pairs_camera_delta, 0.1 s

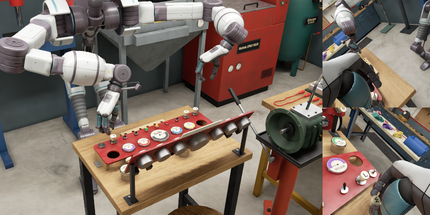R -234 94 1605, -3 86 52, -53 42 -73, 18, tips 21 39 153, 33 78 154, 9 76 154. L 227 -153 1777, -3 86 51, 95 -13 29, 30, tips 21 -32 153, 34 -83 155, 9 -83 154. Base. Camera 1806, 3 -86 -51

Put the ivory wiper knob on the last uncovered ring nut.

R: position x=-4 y=-17 z=-30 rotation rx=+0.5 ry=-15.0 rz=-9.0 grip=-15 thumb thumb_x=+1 thumb_y=+11 thumb_z=-3 index index_x=-1 index_y=-6 index_z=-2 middle middle_x=+0 middle_y=-5 middle_z=-2 | L: position x=-1 y=-1 z=+0 rotation rx=+0.0 ry=+0.0 rz=-0.1 grip=-1 thumb thumb_x=+0 thumb_y=-1 thumb_z=+1 index index_x=+0 index_y=+0 index_z=+0 middle middle_x=+0 middle_y=+0 middle_z=+0
